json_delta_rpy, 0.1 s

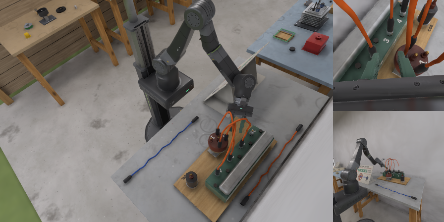R 624 -73 1054, 35 -64 -69, -81 -57 12, 35. Base. Camera 873 -585 1976, -50 32 -80, 68 72 -14

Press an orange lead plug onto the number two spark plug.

{"arm": {"position": {"x": -15.4, "y": -4.9, "z": 8.2}, "rotation": {"roll": -0.5, "pitch": 2.7, "yaw": 3.0}, "grip": 0.32}}
